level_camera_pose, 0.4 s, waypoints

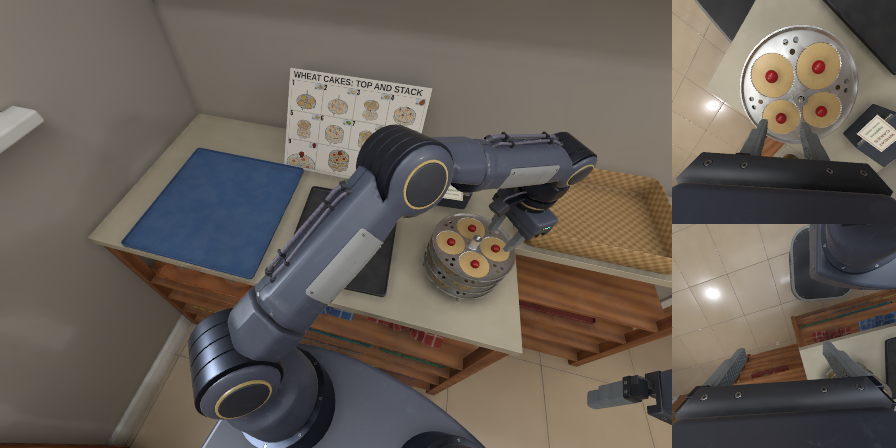R 403 474 26, 0 100 0, -89 0 45, 110. L 365 568 379, 0 100 0, -32 0 95, 46. Base. Head 27 54. Camera 740, 0 81 59, 100 0 0
R601618256500600500411500545110 L591642345500600500468500595046 B500500500 E500500

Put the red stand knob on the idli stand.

L571637357500600500432500573046
